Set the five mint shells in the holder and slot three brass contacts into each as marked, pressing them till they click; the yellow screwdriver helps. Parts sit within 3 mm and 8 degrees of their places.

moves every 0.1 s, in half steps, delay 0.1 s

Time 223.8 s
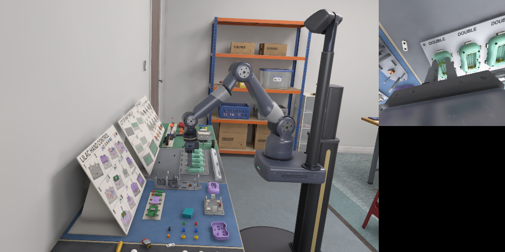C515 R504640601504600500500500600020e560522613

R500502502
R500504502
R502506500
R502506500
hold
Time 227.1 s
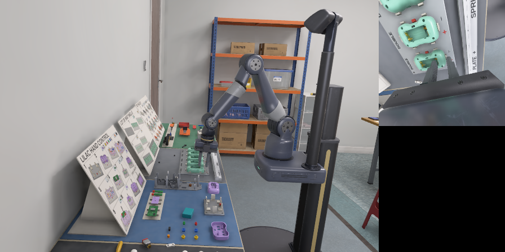C515 R520640601489599500599511500025e573513613

hold
hold
hold
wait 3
R502504500
R504510500
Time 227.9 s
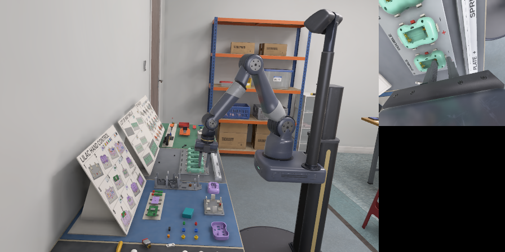C515 R520641601490599500599510500025e572513613

R504510500
R502510500
R500512502
R502516502
R504526502
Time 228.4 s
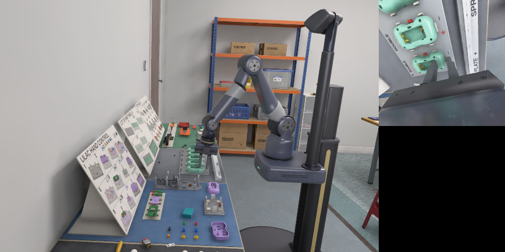C515 R520643600488599500599512500025e571514613

R504532502
R504532502
hold
hold
R504510502
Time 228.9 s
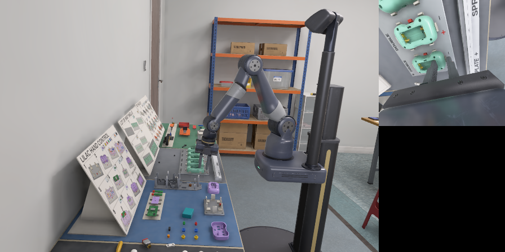C515 R520643600487599500599513500025e571514613

R500490502
R490480502500500492497
R478478501500500490500
R456488502499500484500
R438496503499500480500
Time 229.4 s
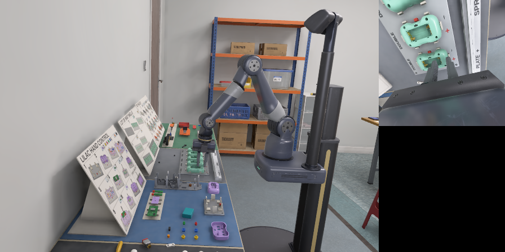C515 R515639600495600500600505500023e569516613

R436500503499500478500
R444502501499500482500
R462502502499500488500
R478502501500500492500
R492502502
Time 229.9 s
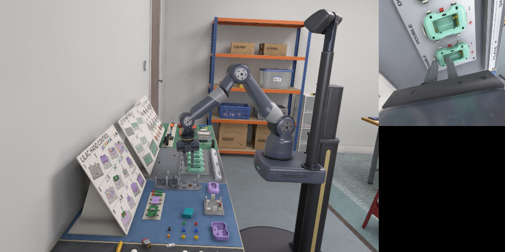C515 R502640600511599500599489500023e557525613

R498504502
hold
hold
hold
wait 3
R502502502
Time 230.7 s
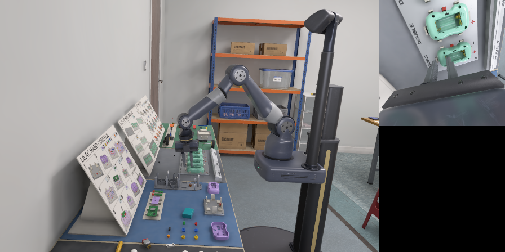C515 R502640601511599500599489500023e557526613

R502506502
R502508502
R502508502
R502510502
R500512502
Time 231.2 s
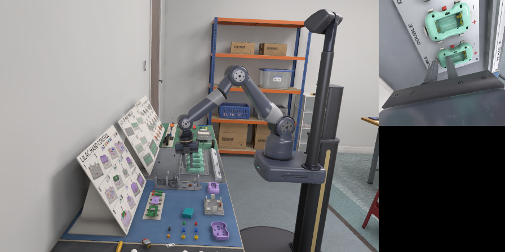C515 R502642601511599500599489500023e556527613

R502516502
R502520502
hold
R504520502
hold
hold
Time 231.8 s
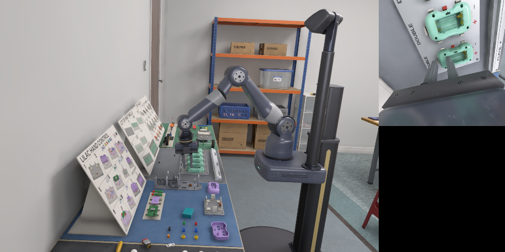C515 R502643601511599499599489500023e555527613

R502504502
R504488502502502502500
R513480511502502506500
R525478523500500510500
R544488542499500514500
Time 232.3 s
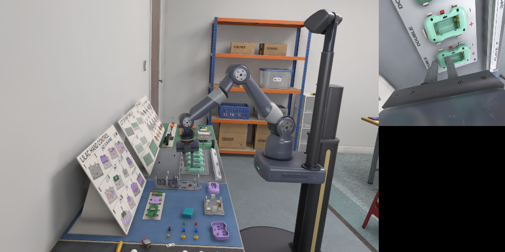C515 R504640603508600500600492499023e559523615

R559494557501500518500
R567496563501500520500
R561496557501500518500
R544500542501500514500
R529502527500500510500
